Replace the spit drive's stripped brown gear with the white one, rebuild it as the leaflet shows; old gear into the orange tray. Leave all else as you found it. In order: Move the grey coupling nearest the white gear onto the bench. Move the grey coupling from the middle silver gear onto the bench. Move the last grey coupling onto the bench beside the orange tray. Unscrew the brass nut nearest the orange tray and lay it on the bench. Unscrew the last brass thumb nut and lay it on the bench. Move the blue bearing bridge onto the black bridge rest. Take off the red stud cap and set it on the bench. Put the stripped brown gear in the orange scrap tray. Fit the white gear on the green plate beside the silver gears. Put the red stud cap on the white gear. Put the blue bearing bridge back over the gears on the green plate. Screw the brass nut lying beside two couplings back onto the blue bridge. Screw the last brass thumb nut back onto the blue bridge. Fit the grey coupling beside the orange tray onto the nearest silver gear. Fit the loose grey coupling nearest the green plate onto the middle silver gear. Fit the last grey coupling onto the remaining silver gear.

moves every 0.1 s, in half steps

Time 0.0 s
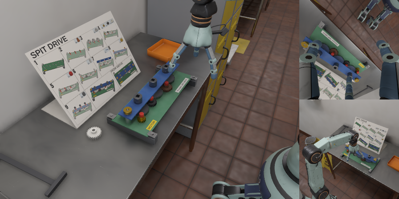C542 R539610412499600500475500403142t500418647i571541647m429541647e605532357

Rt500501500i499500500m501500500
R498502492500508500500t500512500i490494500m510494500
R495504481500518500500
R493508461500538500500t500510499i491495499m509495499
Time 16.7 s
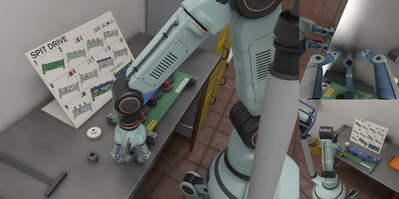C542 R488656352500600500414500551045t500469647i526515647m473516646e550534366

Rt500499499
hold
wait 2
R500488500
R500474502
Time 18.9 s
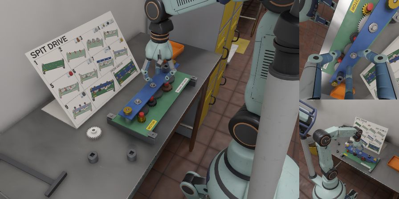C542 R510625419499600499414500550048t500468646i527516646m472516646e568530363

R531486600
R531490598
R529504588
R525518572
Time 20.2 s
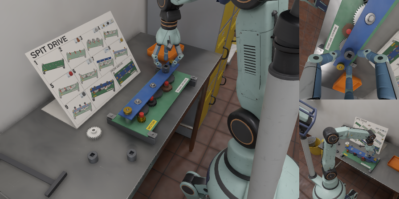C542 R519628446500600500414500550048t500468646i527516646m472516646e559533376

R498516500
R498524500
R500528500t500504500i496498500m504498500
R500526500
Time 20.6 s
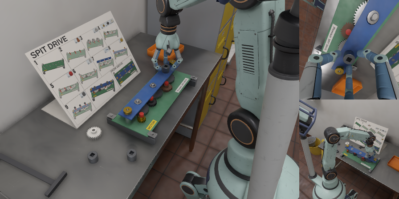C542 R519633446500600500414500550044t500470646i526515646m474515646e558534378

R500520500i496498500
Rt500504500i496498500m504498500
R500502500i496498500
Rt500504500i496498500m503498500
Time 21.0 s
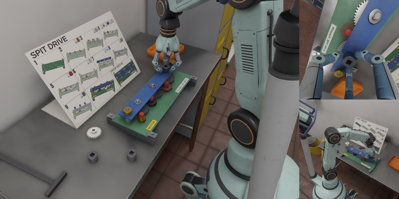C542 R519635446500600500414500550035t500475646i521513647m478513646e557534378

Rt500504500i496497500m503498500
Ri496497500m503498500
Rt500504500i496497500m504498500
Rt500502499i496498498m504498498
Rt500509496i487492493m513493494
Rt500516492i479488487m521488488
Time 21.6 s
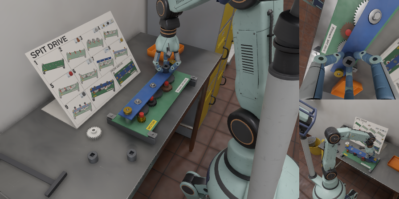C542 R519635446500600500414500550028t500478646i518510646m481511646e557534378

Rt500518491i477487485m523487486
Ri478487486m522487487
hold
hold
R502496500
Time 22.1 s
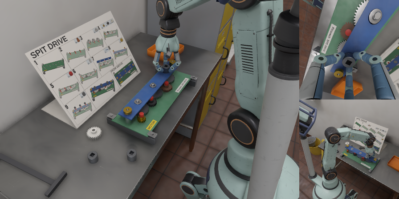C542 R519635446500600500414500550026t500479645i517510646m481511646e557534379

hold
R500496500
hold
hold
